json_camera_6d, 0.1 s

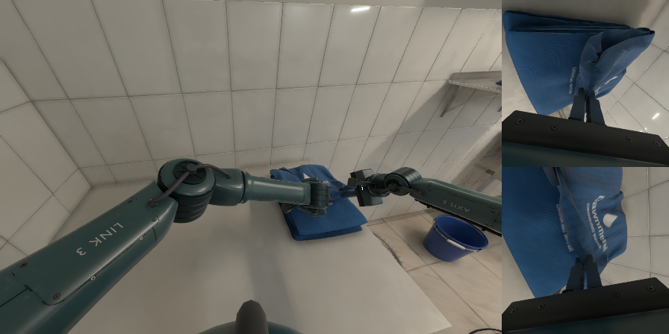R 342 90 659, -24 26 94, -16 -96 22, 7. L 216 108 632, 29 19 94, -16 -96 24, 6. Base. Head 0 36. Camera 1402, 0 -81 -59
{"right": {"position": [0.342, 0.090, 0.659], "rotation": [-0.959, 0.097, -0.268, -0.159, -0.962, 0.223], "gripper": 0.007}, "left": {"position": [0.216, 0.108, 0.632], "rotation": [-0.944, 0.215, 0.249, -0.155, -0.958, 0.240], "gripper": 0.006}, "base": [0.000, 0.000, 0.000], "head": [0.001, 0.629]}

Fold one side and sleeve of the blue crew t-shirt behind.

{"right": {"position": [0.345, 0.109, 0.654], "rotation": [-0.958, 0.095, -0.271, -0.154, -0.967, 0.205], "gripper": 0.007}, "left": {"position": [0.220, 0.127, 0.627], "rotation": [-0.947, 0.204, 0.247, -0.150, -0.963, 0.222], "gripper": 0.005}, "base": [0.000, 0.000, 0.000], "head": [0.003, 0.629]}
